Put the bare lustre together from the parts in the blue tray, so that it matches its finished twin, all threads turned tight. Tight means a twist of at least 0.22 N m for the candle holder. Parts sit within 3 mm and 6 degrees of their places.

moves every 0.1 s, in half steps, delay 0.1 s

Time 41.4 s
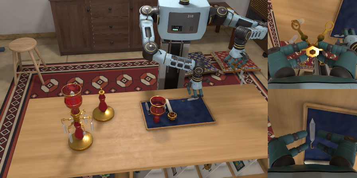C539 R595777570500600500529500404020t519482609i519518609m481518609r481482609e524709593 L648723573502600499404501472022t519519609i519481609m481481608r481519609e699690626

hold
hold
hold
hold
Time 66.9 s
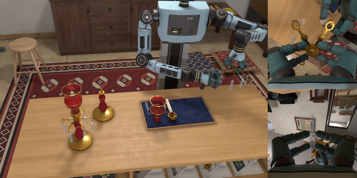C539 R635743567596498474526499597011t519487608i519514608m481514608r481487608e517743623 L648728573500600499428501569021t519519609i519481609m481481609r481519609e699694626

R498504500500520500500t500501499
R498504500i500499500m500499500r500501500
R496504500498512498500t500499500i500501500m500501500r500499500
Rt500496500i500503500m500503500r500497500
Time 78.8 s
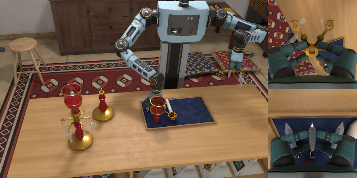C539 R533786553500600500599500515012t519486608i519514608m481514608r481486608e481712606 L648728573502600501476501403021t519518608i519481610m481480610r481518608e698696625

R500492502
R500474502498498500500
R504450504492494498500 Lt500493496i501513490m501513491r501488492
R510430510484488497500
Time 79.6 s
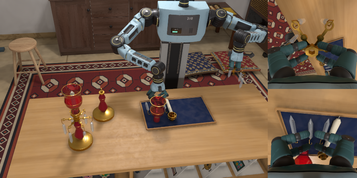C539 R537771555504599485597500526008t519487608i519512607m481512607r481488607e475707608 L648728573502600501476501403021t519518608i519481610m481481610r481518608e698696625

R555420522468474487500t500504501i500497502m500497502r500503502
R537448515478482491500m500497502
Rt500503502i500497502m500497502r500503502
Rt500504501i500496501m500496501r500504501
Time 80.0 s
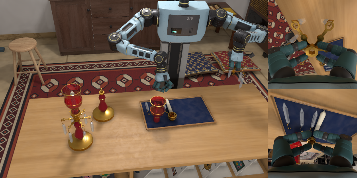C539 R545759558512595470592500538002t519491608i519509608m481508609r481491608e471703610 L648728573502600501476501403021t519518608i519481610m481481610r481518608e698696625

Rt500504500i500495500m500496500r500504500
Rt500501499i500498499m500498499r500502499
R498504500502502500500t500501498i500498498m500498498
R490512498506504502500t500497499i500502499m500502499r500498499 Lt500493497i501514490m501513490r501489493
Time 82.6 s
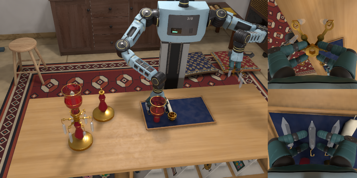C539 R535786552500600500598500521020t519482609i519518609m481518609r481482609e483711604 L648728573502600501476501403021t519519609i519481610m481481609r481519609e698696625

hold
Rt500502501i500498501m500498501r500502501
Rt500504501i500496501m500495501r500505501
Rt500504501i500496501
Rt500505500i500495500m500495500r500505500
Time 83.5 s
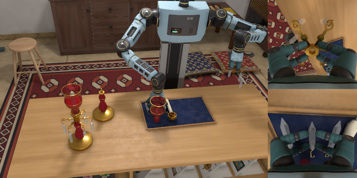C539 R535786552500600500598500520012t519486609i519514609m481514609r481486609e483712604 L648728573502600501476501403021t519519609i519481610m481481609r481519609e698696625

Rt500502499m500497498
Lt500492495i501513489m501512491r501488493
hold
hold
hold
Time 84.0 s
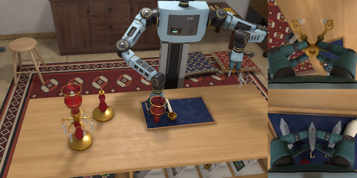C539 R535786552500600500598500520011t519486608i519514608m481514608r481486608e483712604 L648728573502600501476501403021t519519609i519481609m481481609r481519609e698696625

hold
R500498502
R500488502
R500474502
R500458502498498500500
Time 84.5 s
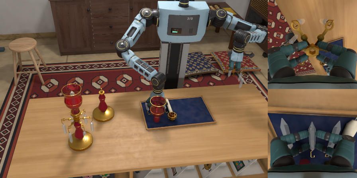C539 R535786552500600500598500521012t519486608i519514608m481514608r481486608e483712604 L648728573502600501476501403021t519519609i519481609m481481609r481519609e698696625

R502444504492494498500
R508430504484488495500
R520416507474482493500
R532406507468476491500
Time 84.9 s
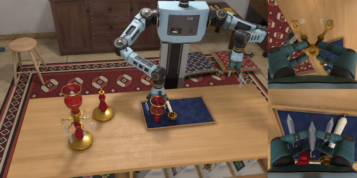C539 R536776552501600495597500524012t519486608i519514608m481514608r481486608e480709605 L648728573502600501476501403021t519519609i519481609m481481609r481519609e698696625

R546402512464472487500e466462513
R554402510463470485500
R564406512463470483500
R570410512463470483500
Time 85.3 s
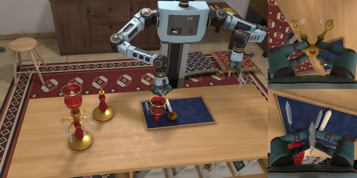C539 R543761553510597476592500538012t519486608i519514608m481514608r481486608e474704608 L648728573502600501476501403021t519519609i519481609m481481609r481519609e698696625

R574416513463470481500
R580420513463470479500
R584426513465470477500
R590430513465470475500
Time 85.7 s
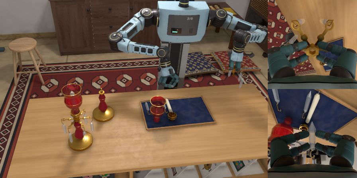C539 R556747554525588460585500553012t519486608i519514608m481514608r481486608e473701608 L648728573502600501476501403021t519519609i519481609m481481609r481519609e698696625

R596438513467470473500
R600444513467470473500e519506485 Li501513490m501512492r501488492
R602454512469470471500e523510483
R606462512469470471500e529516481
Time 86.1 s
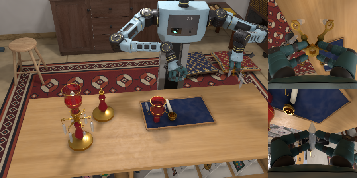C539 R571736555543575450575500566012t519486608i519514608m481514608r481486608e475702607 L648728573502600501476501403021t519519609i519481609m481481609r481519609e698696625

R608472512471470469500e535528483
R610480510471470467500e541536485
R612490510473470465500e544542488
R612500508473470465500e550548490
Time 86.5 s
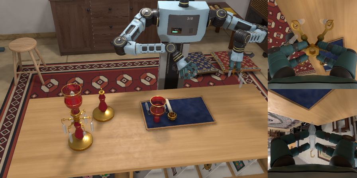C539 R589731557563558448563500577012t519486608i519514608m481514608r481486608e480706604 L648728573502600501476501403021t519519609i519481609m481481609r481519609e698696625

R612510508475470463500e554552492
R612518506475468463500e562558496
R612524506479468461500e570568504
R610530502479470461500e580574513
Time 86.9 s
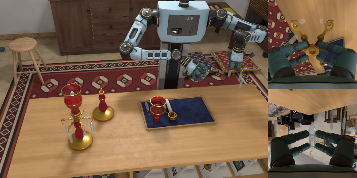C539 R608731557580538454549500587012t519486608i519514608m481514608r481486608e489715602 L648728573502600501476501403021t519519609i519481609m481481609r481519609e698696625

R610536500481470459500e588562509
R606540496483472459500e592536493
R600538493485474461500e591502475
R588532489489478466500e591474459
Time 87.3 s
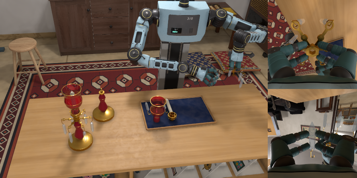C539 R627736557593515467534500594012t519486608i519514608m481514608r481486608e502724603 L648728573502600501476501403021t519519609i519481609m481481609r481519609e698696625

R573520487491484476500e583464461
R557512486495490484500e571466470
R536506489e547478484
Re524488491
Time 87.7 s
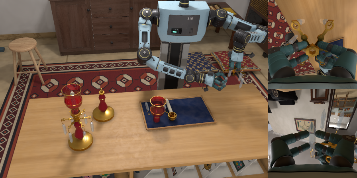C539 R639739556597501475525500597012t519486608i519514608m481514608r481486608e516721598 L648728573502600501476501403021t519519609i519481609m481481609r481519609e698696625

hold
hold
hold
R500500502
R510502502500502500500
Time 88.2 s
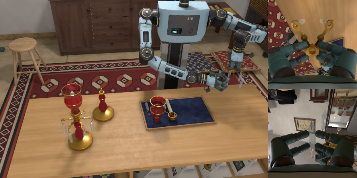C539 R640739555597500476524500597012t519486608i519514608m481514608r481486608e519720597 L648728573502600501476501403021t519519609i519481609m481481609r481519609e698696625

R520502503
R528504503500502498500
R530502505500502498500
R524504503
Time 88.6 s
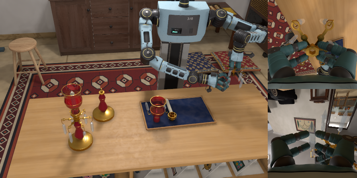C539 R643739555597500475525500597012t519486608i519514608m481514608r481486608e521721598 L648728573502600501476501403021t519519609i519481609m481481609r481519609e698696625

R518502505500502498500
R510504502
R504504502 Lt500492494i501513491m501512493r501487492
R500510502
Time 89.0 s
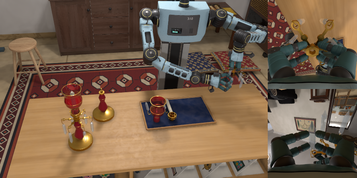C539 R647739555597499474526500597012t519486608i519514608m481514608r481486608e525722599 L648728573502600501476501403021t519519609i519481609m481481609r481519609e698696625

R498516502
R498518502
R498516502
R498514502
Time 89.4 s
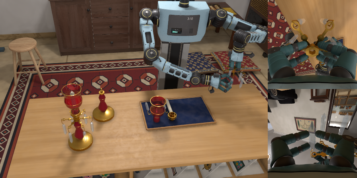C539 R647741555597498474526499597012t519486608i519514608m481514608r481486608e526722599 L648728573502600501476501403021t519519609i519481609m481481609r481519609e698696625

R498512502
hold
hold
hold
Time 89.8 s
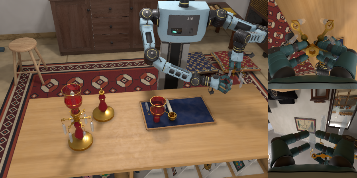C539 R647743555597499474526499597012t519486608i519514608m481514608r481486608e527722599 L648728573502600501476501403021t519519609i519481609m481481609r481519609e698696625

hold
R500500502500502500500
R500500500
hold
R500502502m500498499r500502499
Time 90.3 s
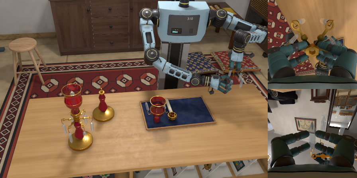C539 R647743555596499473527499596012t519486608i519514608m481514608r481486608e527723600 L648728573502600501476501403021t519519609i519481609m481481609r481519609e698696625

R500502502t500501500i500499500m500499500r500501500
Rt500499500i500501500m500501500r500499500
Rt500497500i500503500m500503500r500497500
Rt500494500i500505500m500505500r500495500
Rt500494500i500506500m500506500r500494500
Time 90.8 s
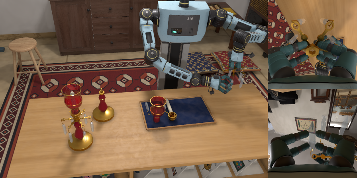C539 R647743555596499473527499596014t519485608i519515609m481515609r481485609e527723600 L648728573502600501476501403021t519519609i519481609m481481609r481519609e698696625

hold
hold
R494500502
R478500507
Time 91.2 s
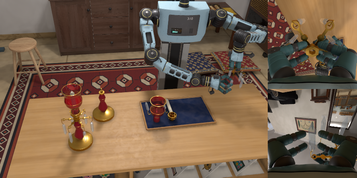C539 R647743555596499473527499596025t519479608i519521609m481521609r481479609e527723600 L648728573502600501476501403021t519519609i519481609m481481609r481519609e698696625

R457500515502502500500
R429500528510502506500
R403496537520502515500
R372494552533502527500
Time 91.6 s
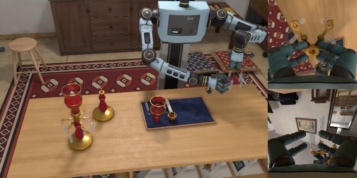C539 R642743557596500472528498596026t519479608i519521609m481521609r481479609e521725601 L648728573502600501476501403021t519519609i519481609m481481609r481519609e698696625

R352490561545502536500e343488533
R336490568553506542500e341468536 L498500502500496500500
R330490568555508544500t500501500i500499500m500499500r500501500e347442533 L498500502500492500500
R326496564554512546500i500497499m500497499r500503499e357424533 L500500502500486500500
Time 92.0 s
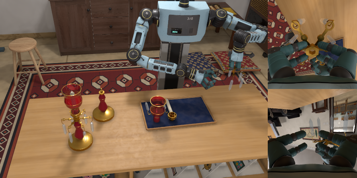C539 R620743565593522472532483593026t519479608i519521609m481521609r481479609e497726607 L648728573501600501477501403021t519519609i519481609m481481609r481519609e698696625

R322500556554516546500t500503500i500497500m500497500r500503500e367410535 L500500502498480498500
R320506548554520548500t500501500i500498499m500498499r500502499e380404542 L500498502498474498500t500492495i501512491m501512491r501487491e500492496
R319512538552522548500t500502501i500499501m500499501r500501501e396404548 L498498502498470498500
R319518526550526550500t500501499i500498499m500498499r500502499 L498498502500464500500
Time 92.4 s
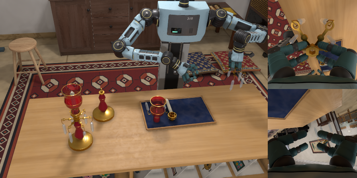C539 R592743573582552475546466582021t519481608i519518608m481519608r481481609e475715613 L648728573502600501486501401021t519519609i519481609m481481609r481519609e698696625

R317526512548528550500t500500501i500501501m500500501r500500501 L498500502500458500500
R320534496546532552500t500501500i500500501 L500500502500454500500
R323542480544534552500t500500501 L500500502500452500500
R331554462542536553500 L500500502498450500500
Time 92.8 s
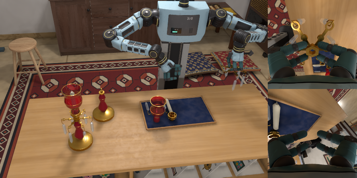C539 R563747576561577481567462564020t519482609i519518609m481518609r481482609e462702622 L648728573501600501508501400021t519519609i519481609m481481609r481519609e698695625

R338564442538538555500 L500500502498448500500
R353576423534540557500 L500500502500448500500
R371584407530542557500e540510437 L500500502500450500500
R397590402526542555500 L500500502500452500500
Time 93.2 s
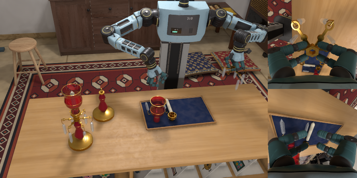C539 R537756569534594490587473541020t519482609i519518609m481518609r481482609e461699624 L648728573501600501535500406021t519519609i519481609m481481609r481519609e698695625

R423590409520538549500 L500500502500456500500
R452584432513528538500 L500500502500460500500
R473574457507518528500 L500500502500464500500
R489552480501510518500 L500500504500470500500
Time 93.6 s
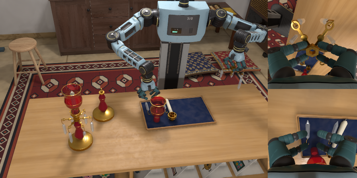C539 R522771554508600500598493520020t519482609i519518609m481518609r481482609e470703612 L648728573501600501558500418021t519519609i519481609m481481609r481519609e698695625

R496530492 L500500504500474500500
L500500504500480500500
L500500502500486500500
L498500502500492500500
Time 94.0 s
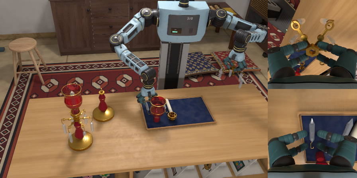C539 R521777552500600501599500516020t519482609i519518609m481518609r481482609e474705609 L648728573500600501570500428021t519519609i519481609m481481609r481519609e698695625

hold
hold
L500500502
hold
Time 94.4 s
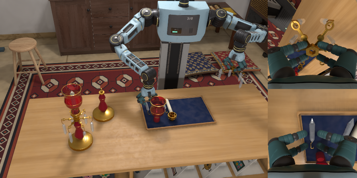C539 R521777552500600500599500516020t519482609i519518609m481518609r481482609e474705609 L648728573500600501572500431021t519519609i519481609m481481609r481519609e698695625

hold
hold
hold
R498516502500502498500
R498532502
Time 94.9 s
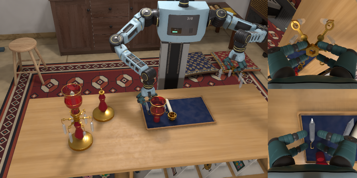C539 R521777552500600500599500516020t519482609i519518609m481518609r481482609e474705609 L648728573500600501572501431021t519519609i519481609m481481609r481519609e698695625

R498544502
R498548502
R500544502
R500534502
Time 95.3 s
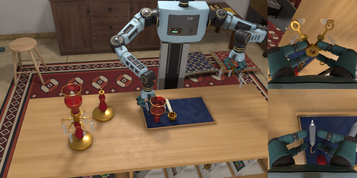C539 R521782552501600501599499515020t519482609i519518609m481518609r481482609e475707609 L648728573500600501572500431021t519519609i519481609m481481609r481519609e698695625

R500522502
R498512502
hold
Rt500505500i500495500m500495500r500505500
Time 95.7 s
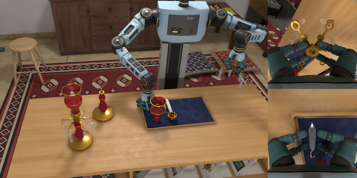C539 R521786552501600500599499515020t519482609i519518609m481518609r481482609e476709609 L648728573500600501572500431021t519519609i519481609m481481609r481519609e698695625

hold
Rt500505500i500495500m500495500r500505500
Rt500499500i500500501r500505500
Rt500501500i500498499m500498499r500502499
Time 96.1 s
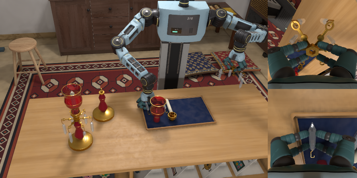C539 R521786551501600500599499515012t519486609i519514609m481515609r481486609e476709609 L648728573500600501572501431021t519519609i519481609m481481609r481519609e698695625

Rt500502498i500496497m500496497r500503497
hold
Rt500502499r500503498
Ri500497499m500497499
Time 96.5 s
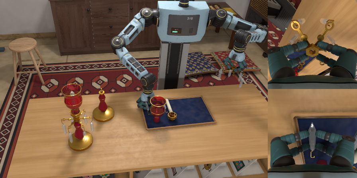C539 R521786551501600500599499515011t519486608i519514608m481514608r481486608e476709609 L648728573500600501572501431021t519519609i519481609m481481609r481519609e698695625

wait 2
R498498502
R498488502
R498476502
R500462502498500500500m500497498
R504446502492496500500
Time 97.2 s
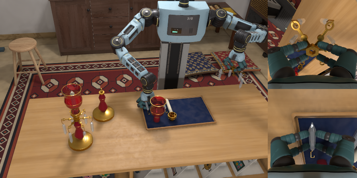C539 R521785551501600500599499515012t519486608i519514609m481514609r481486608e475708609 L648728573500600501572501431021t519519609i519481609m481481609r481519609e698695625

R512432504486490498500
R524418507478482495500
R536410509470478493500 Lt500493496i501512492m501513491r501487490
R550404510466474491500
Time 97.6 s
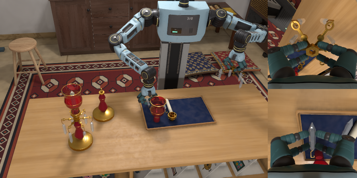C539 R522775552502600494598500519012t519486608i519514609m481514609r481486608e472705611 L648728573500600501572501431021t519519609i519481609m481481609r481519609e698695625

R562402510464472489500e475468515
R572406512464470489500e482470509
R580412513464470487500e488474504
R584418513465470485500
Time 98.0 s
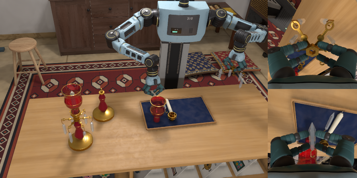C539 R531759552509597475594500534010t519487608i519513608m481513608r481487608e467700614 L648728573500600501572501431021t519519609i519481609m481481609r481519609e698695625

R590422513465470481500t500502500i500498499m500498500r500502500
R590430513467472481500t500503502i500497502m500497502r500503502
R568450510475478485500t500503501i500497502
Rt500504501i500497502m500497502r500503502
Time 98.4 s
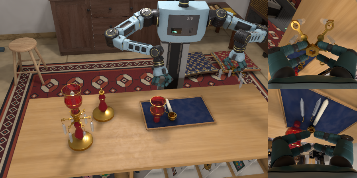C539 R545746554522589460588500548005t519489608i519510607m481510607r481490607e467698614 L648728573500600501572501431021t519519609i519481609m481481609r481519609e698695625

Rt500505500i500496501m500496501r500504501
R504500502t500505500i500496500m500496500r500504500
Rt500501499i500497498m500497498r500503498
R500502502500500498500t500502499i500496498m500497498r500503498
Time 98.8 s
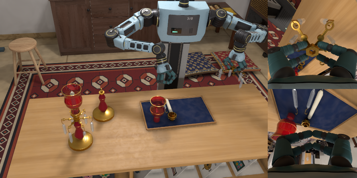C539 R550743554528585456585500553000t519494609i519507610m481507610r481493610e467698613 L648728573500600501572501431021t519519609i519481609m481481609r481519609e698695625

Rm500497498r500503498
Rt500502499m500497498r500503498
hold
R498504502502500500500i500497498
R492516498506502502500t500497499i500502498m500502499r500498499
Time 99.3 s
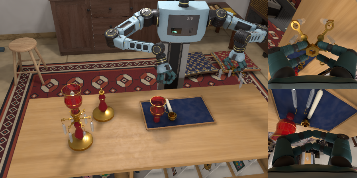C539 R550743554528585456585500553000t519494609i519506610m481506609r481494609e467698614 L648728573500600501572500431021t519519609i519481609m481481609r481519609e698695625

R482532493514506506500t500491500i500509500m500509500r500491500
R468554487526510511500t500489500i500512500m500512500r500488500
R455574482535514515500t500491500
R441596474547520522500m500505500r500495500
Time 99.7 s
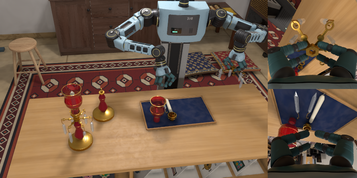C539 R547748553524590463586498550014t519485609i519515609m481515609r481485609e468699613 L648728573500600501572500431021t519519609i519481609m481481609r481519609e698695625

R433612472553524526500r500498500 Li501512492m501513490r501487490
R437614474553524528500
R449608478545522526500
R466594487533516521500
